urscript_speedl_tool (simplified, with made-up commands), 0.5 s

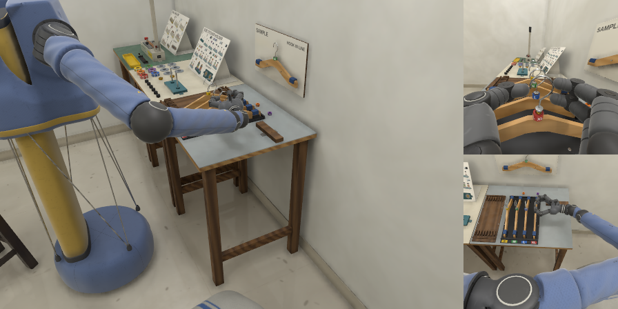R -64 670 1558, -28 2 96, 96 -4 28, 37, tips 0 -31 159, 15 30 161, -15 27 161. Base. Camera 1651, -2 54 84, 100 4 0

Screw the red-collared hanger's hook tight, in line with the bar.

speedl(in_tool([0.000, -0.002, -0.023, 0.00, 0.00, 0.00]), a=5)
rq_move(174)
set_thumb([0.000, -0.007, 0.000])
set_index([0.000, 0.005, 0.000])
set_middle([0.000, 0.011, -0.002])
set_base([0.000, 0.000, 0.000])
